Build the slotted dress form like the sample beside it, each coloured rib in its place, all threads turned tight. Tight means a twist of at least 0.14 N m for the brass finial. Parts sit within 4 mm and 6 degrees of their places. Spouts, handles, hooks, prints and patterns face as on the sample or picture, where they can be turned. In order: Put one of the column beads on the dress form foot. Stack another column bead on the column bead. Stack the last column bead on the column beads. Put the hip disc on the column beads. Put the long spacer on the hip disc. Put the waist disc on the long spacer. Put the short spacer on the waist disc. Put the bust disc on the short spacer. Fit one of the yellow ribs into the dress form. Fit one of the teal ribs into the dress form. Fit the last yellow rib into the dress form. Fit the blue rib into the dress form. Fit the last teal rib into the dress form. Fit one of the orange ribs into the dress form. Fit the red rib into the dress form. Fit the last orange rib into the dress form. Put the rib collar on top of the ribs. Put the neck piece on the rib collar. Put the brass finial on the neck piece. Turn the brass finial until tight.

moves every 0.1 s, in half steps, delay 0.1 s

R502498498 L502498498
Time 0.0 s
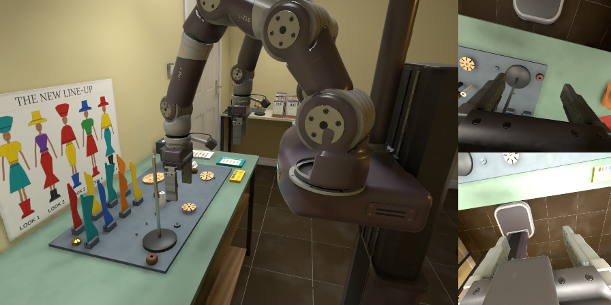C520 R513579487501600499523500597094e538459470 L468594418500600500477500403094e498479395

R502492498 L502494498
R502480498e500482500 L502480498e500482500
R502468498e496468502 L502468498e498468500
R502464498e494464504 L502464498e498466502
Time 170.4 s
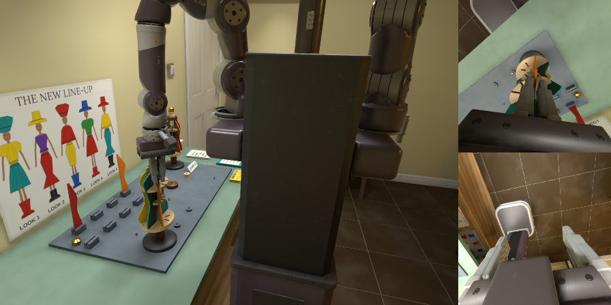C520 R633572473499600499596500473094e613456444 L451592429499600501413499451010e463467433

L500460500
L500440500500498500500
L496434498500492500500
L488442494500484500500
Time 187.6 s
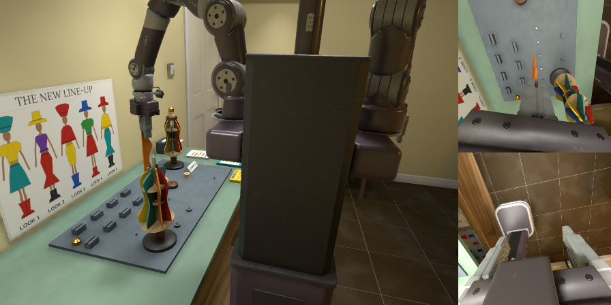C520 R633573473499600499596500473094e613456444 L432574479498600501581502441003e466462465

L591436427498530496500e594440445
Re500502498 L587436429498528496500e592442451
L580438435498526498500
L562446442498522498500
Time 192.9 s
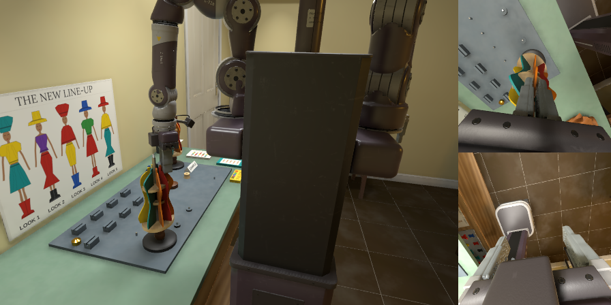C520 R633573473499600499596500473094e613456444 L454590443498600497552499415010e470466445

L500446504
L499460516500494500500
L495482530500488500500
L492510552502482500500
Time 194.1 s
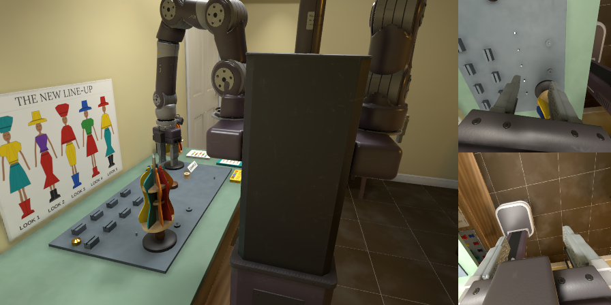C520 R633573473499600499596501473094e613456444 L447602483500600497586499449050e464476472

L484564606504464502500
L484564604504464500500
L484566604504462500500
L484568602504462502500
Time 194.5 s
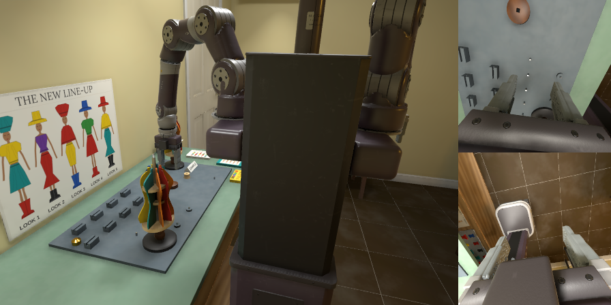C520 R633573473499600499596500473094e613456444 L443616506501600498597499474071e461492488

L484568600504464502500
L485568592504466502500
L487566584504468502500
L490558566504472502500
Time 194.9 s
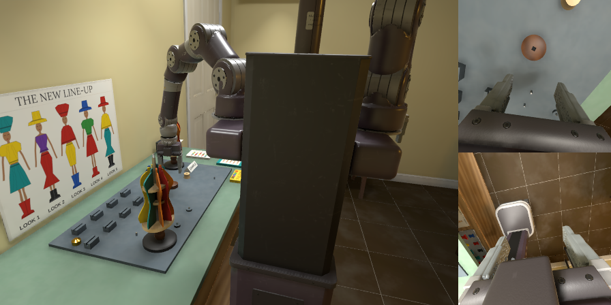C520 R633573473499600499596500473094e613456444 L439631526500600499600500500071e461510500

L492548548504478502500
L495538526502484502500
L498526512502490500500
L500514502
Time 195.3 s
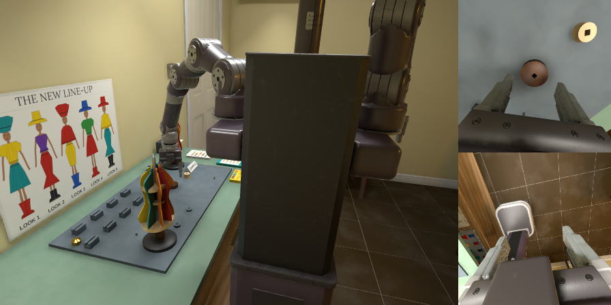C520 R633573473499600499596500473094e613456444 L438641536500600499599500515071e462525505

hold
hold
hold
L500510498
L500522498
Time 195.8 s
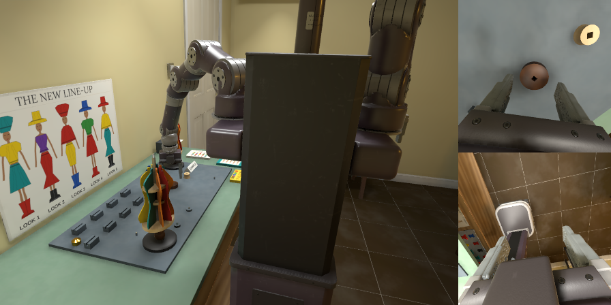C520 R633573473499600499596500473094e613456444 L438642536500600500599500516071e461527505

L500534498500500502500
L498540500
L500534500
L500522498502498500460
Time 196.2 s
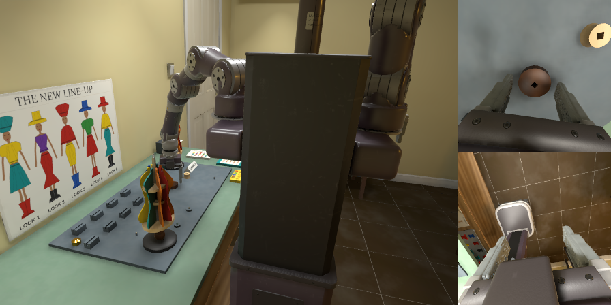C520 R633573473499600499596500473094e613456444 L437649536500600500599501516071e462535505

L500510498502498500460
L500502496502500500460
L502500498500500500490
L502500498500500500490
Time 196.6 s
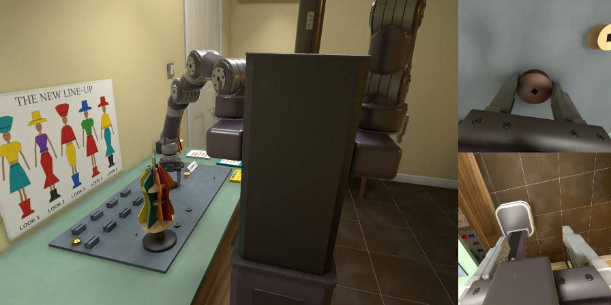C520 R633573473499600499596500473094e613456444 L437652536500600500599500516056e462538504

L502500498500500500490
hold
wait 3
L502488498
L502476496500502500500
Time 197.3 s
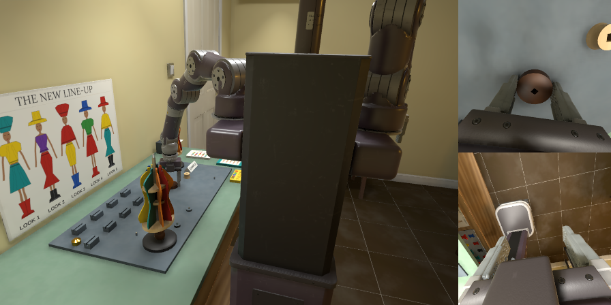C520 R633573473499600499596500473094e613456444 L437652536500600500599500516056e462538504

L500464492500508500500
L501458482500516500500
L503454466500530500500
L504450450500546500500
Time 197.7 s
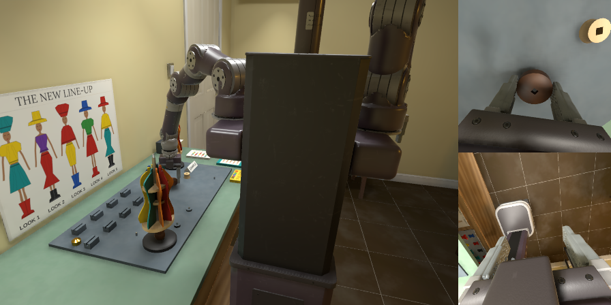C520 R633573473499600499596500473094e613456444 L437646535499600500599501510056e461531504

L504442432500564500500
L507432420498578500500
L507428412498584500500
L507426412498584498500
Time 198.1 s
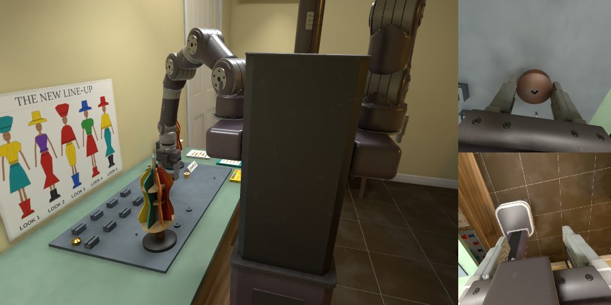C520 R633573473499600499596500473094e613456444 L438634522499600501594502467056e459514499

L507426412496586498500
L507428410496586500500
L507428410498586500500
L507428412498586498500
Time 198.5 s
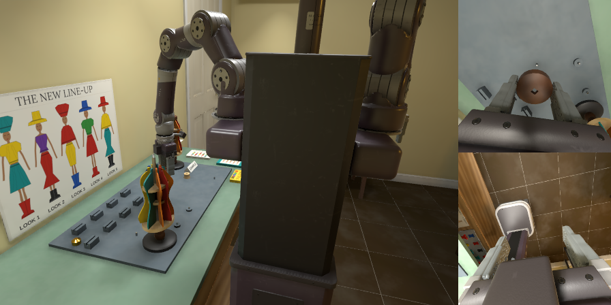C520 R633573473499600499596500473094e613456444 L440619503499600501556502417056e458496488

L507426412498586498500
L507428412498586500500
L507428412498586500500
L507428412498586500500
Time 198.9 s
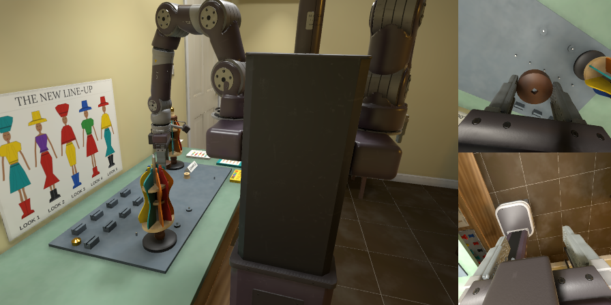C520 R633573473499600499596500473094e613456444 L441604485499600502497501400056e460480473

L505426412498586500500
L505426410496586500500
L505428412496586500500
L505430416498582500500
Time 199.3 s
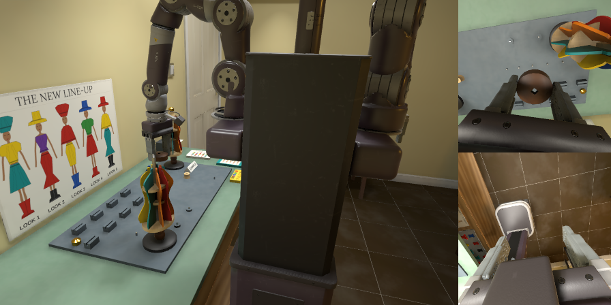C520 R633573473499600499596500473094e613456444 L443588467499600502438500421056e468466458

Re500500498 L507438426498572500500e536454455
Re500502498 L504450438496560500500e525462469
L502466456496542500500
L501480474498526498500
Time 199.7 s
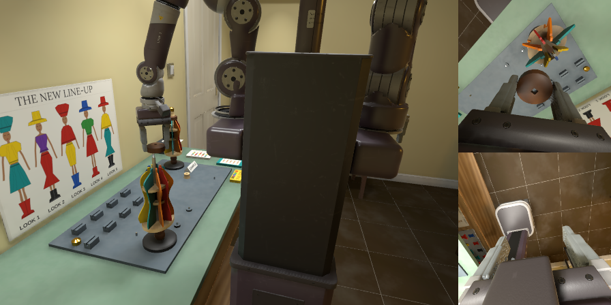C520 R633572473499600499596500473094e613456444 L444575451499600501407499464056e476456449

L500488488498514498500
L500494496500504500500
hold
hold
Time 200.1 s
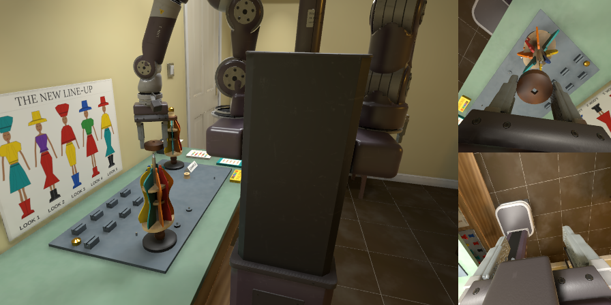C520 R633573473499600499596500473094e613456444 L445573447500600500403500476056e478455447

Re494508492 L502496492e512504496
L503492480500496500500e512500492
L507492462498492500500
L510496450498490500500
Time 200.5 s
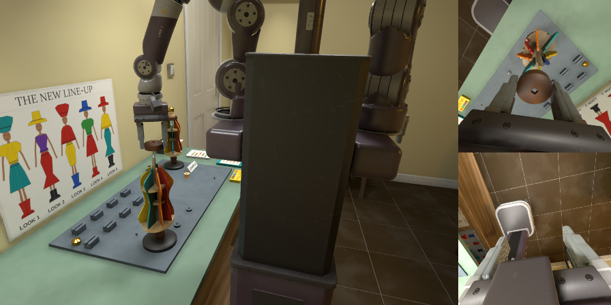C520 R633573473499600499596500473094e612457443 L445572446499600501403499474056e480455446

L507504460498492500500
L505508476498494500500
L502514490
L500518498
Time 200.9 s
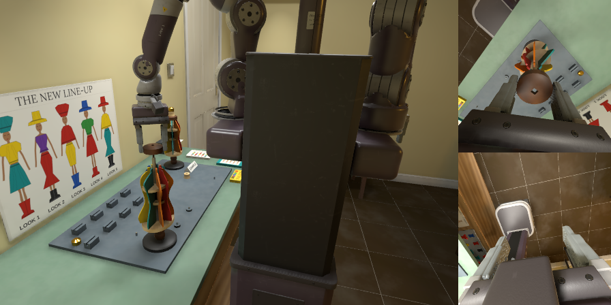C520 R633573473499600499596501473094e612456443 L446572438499600500405499469056e480455443

L500522500
L500524500
L502530500
L500536500
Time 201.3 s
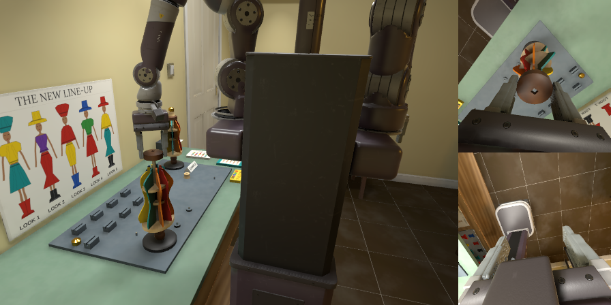C520 R633573473499600499596500473094e612456443 L446577437499600500405499469056e476457442

L500534500
L500526500
L502520498
L500516498500500502515
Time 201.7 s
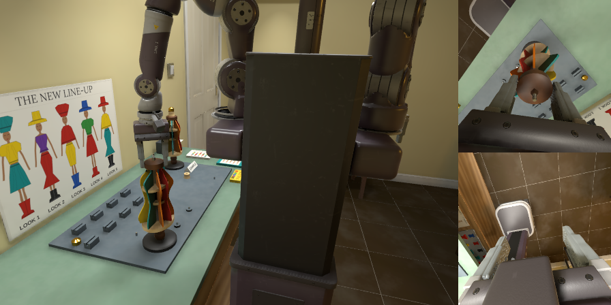C520 R633573473499600499596500473094e612456443 L446584437500600500405499469056e470462441

hold
L502502500500500500500
hold
hold
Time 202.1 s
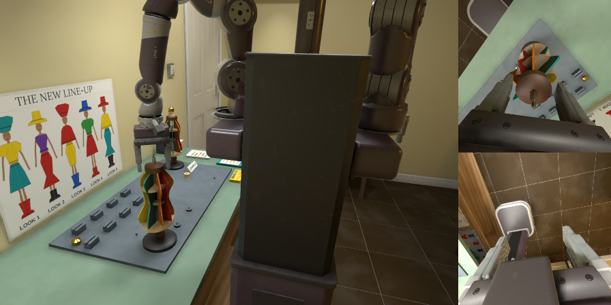C520 R633572473499600499596500473094e612456443 L446587437499600500405499469071e468464441

hold
hold
L500486500
L500474504500502500500
L497470518500508500500
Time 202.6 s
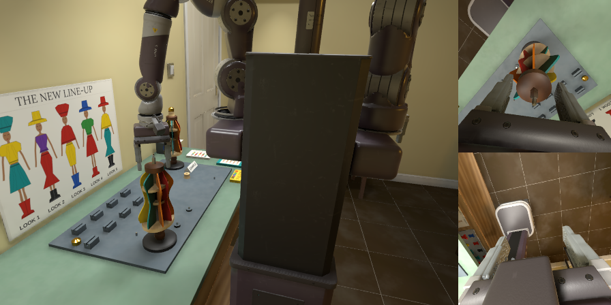C520 R633572473499600499596500473094e612456443 L446585437499600500405499469071e469463441

L495472536500514500500
L494490558500522500500
L493508576500530500500
L497520586500534498500
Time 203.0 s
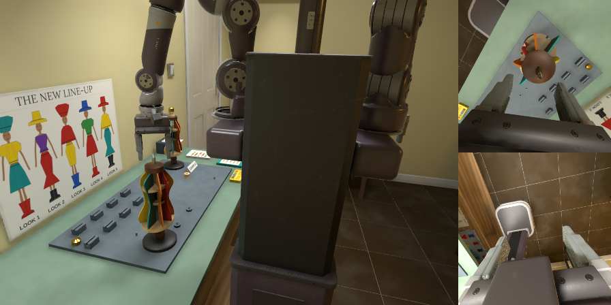C520 R633573473499600499596501473094e612456443 L445581447499600499402499481071e472460446

L503526590502538498500
L511530596502540500500
L516532603502542500500
L524538609502546500500
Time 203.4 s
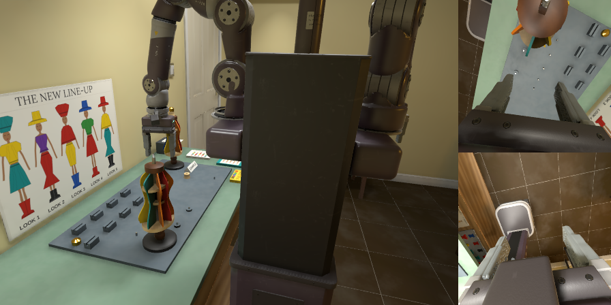C520 R633572473499600499596500473094e612456443 L446587466500600499400500509071e468464458

L528544613502548500477
L530548615504550500500
L532552615504550498500
Re500502500 L530554615502550498500e501552596
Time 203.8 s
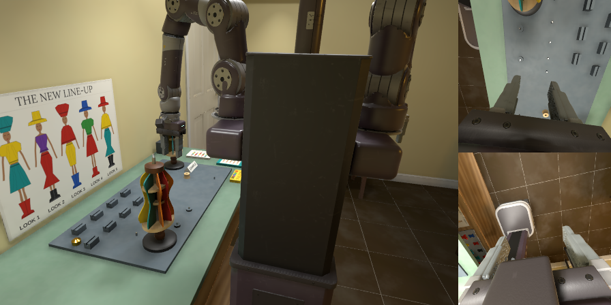C520 R633573473499600499596500473094e612456443 L451596490499600499410500543048e467472475

L528556613502550500500
L522558613504550500500
L518560611504550498500
L512562610502550498500
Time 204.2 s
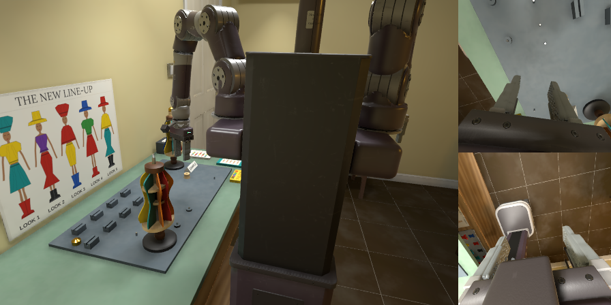C520 R633573473499600499596500473094e612457443 L455608515499600499431500573048e469484495

L508564608502548500500
L504564606504548500500
L498566602504548498500
L493566598502546498500
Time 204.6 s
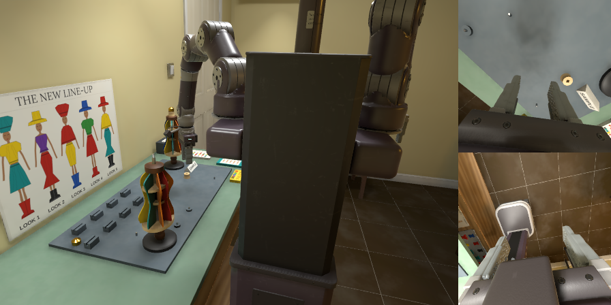C520 R633573473499600499596500473094e612457443 L456622538500600499461501592048e472501508

L489566590502544500500
L487562578504540500500
L486556564504534500500
L489542542504524500500
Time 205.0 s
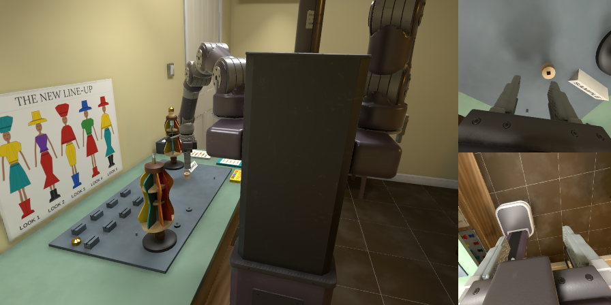C520 R633573473499600499596500473094e612457443 L454636556500600498491502600048e473523515

L493528524504514502500
L496514510502508502500
hold
L500498498502500500500
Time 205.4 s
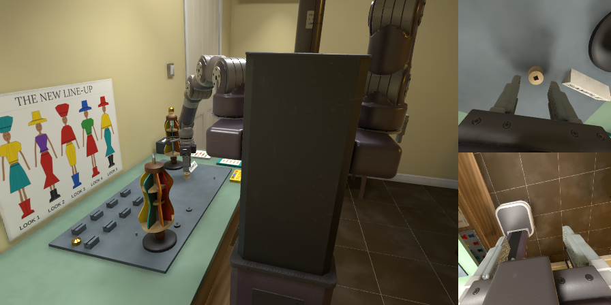C520 R633573473499600499596500473094e612457443 L452641561500600499501501600048e474536516

hold
hold
L500508500
L500520500
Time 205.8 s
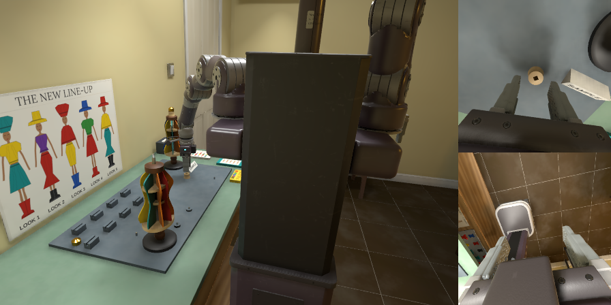C520 R633573473499600499596500473094e612457443 L452641561500600500501500600048e473536516

L498534498
L498536500
L500532498
L500520498502500500460
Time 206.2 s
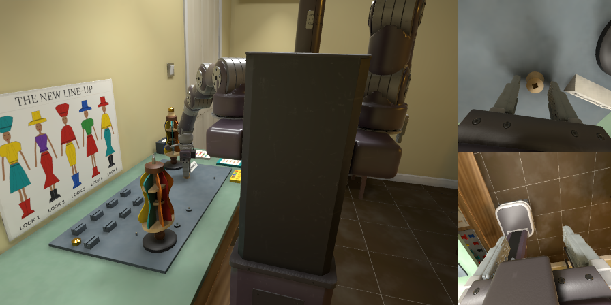C520 R633573473499600499596500473094e612457443 L452649561500600499501501600048e474545514

L500510498502500500460
L500502498502500500460
hold
hold
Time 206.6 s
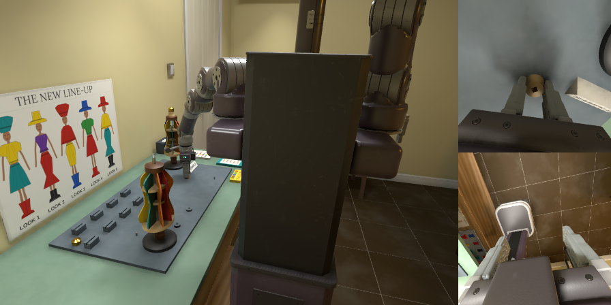C520 R633573473499600499596500473094e612457443 L451650561500600500501500600030e474549513

hold
hold
L500488498
L500474496500498500500
L498460486500492500500
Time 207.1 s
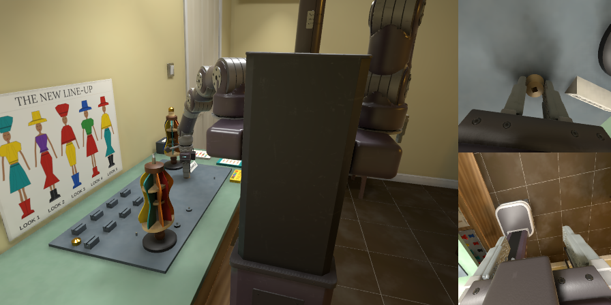C520 R633573473499600499596500473094e612457443 L451649561500600500501500600030e474548513

L499454468500482500500
L496446442500468500500
L495442420498456500500
L493436402498446500500
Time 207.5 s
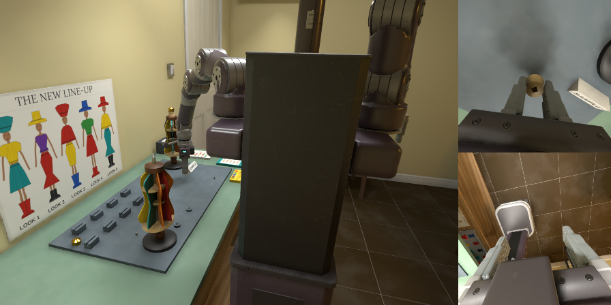C520 R633573473499600499596500473094e612457443 L451640553500600501483499599030e471531514

L492432390498440498500
L490428386498436498500
L490428386496436500500
L490430386496436500500
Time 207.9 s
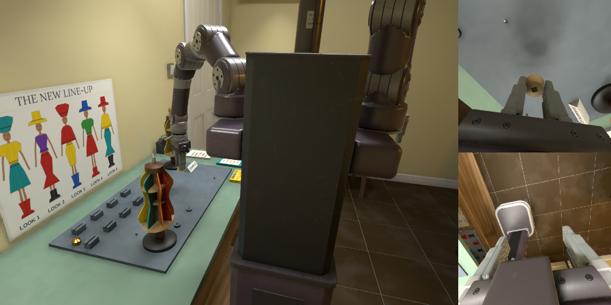C520 R633573473499600499596500473094e612457443 L449625530500600502442498582030e466508506

L490430386498436498500
L490430388498436498500
L490430388498436500500
L490430386496436500500
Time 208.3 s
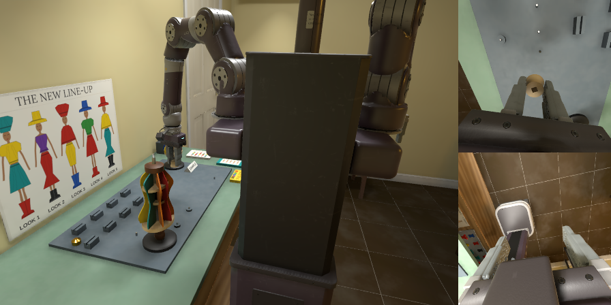C520 R633573473499600499596500473094e612457443 L447611507500600501412499547030e463490493

L492430386496436498500
L490430388498436498500
L490430388498436500500
L490430388498436500500
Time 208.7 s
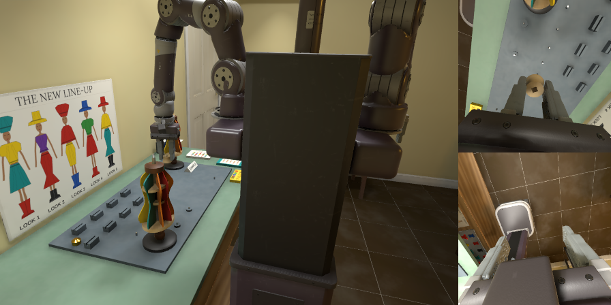C520 R633573473499600499596500473094e612457443 L445596483500600501400500502030e462474475

L490430388498436498500
L490430388498436498500
L490432390496436498500
L489438402496444500500
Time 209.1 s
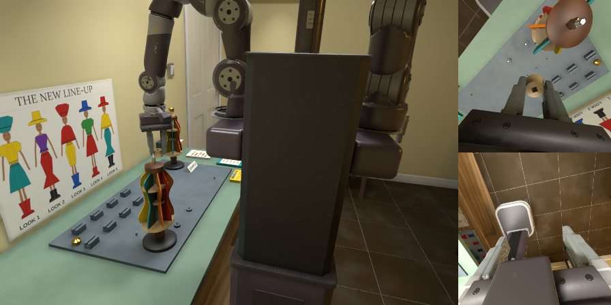C520 R633573473499600499596500473094e612457443 L443582459500600502410501457030e468462456

L491448418496454500500
L494464442496468498500
L497478464498478498500
L497488482
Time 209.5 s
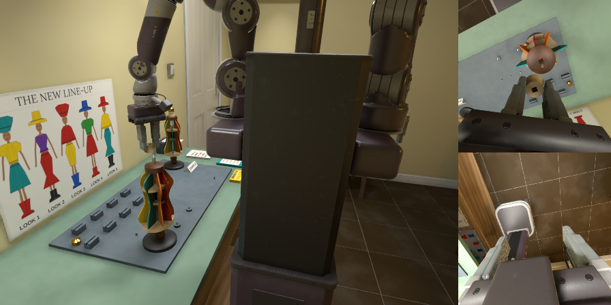C520 R633573473499600499596500473094e612457443 L442572444500600501427500432030e475455446

hold
L500498500
hold
hold
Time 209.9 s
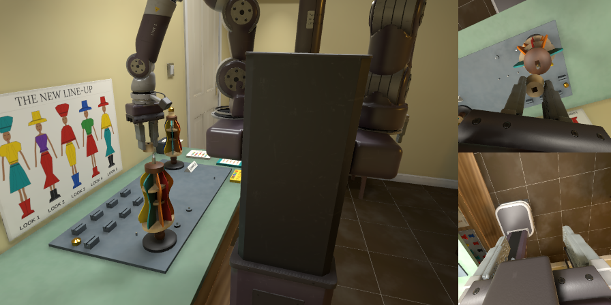C520 R633573473499600499596500473094e612457443 L442571443500600500429500430030e476454445

hold
L502496498
L506494494
L517496483
L525498473
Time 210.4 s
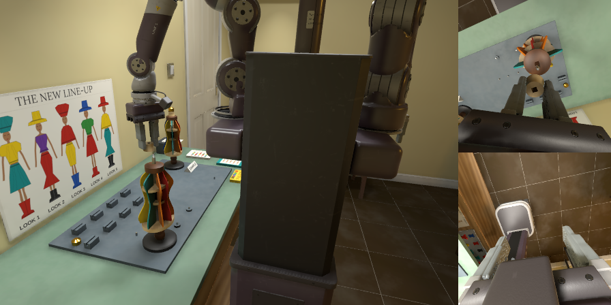C520 R633573473499600499596500473094e612457443 L442571442500600500428500430030e477454445

L521504477
L512508486500498500500
L506514494
L502516498
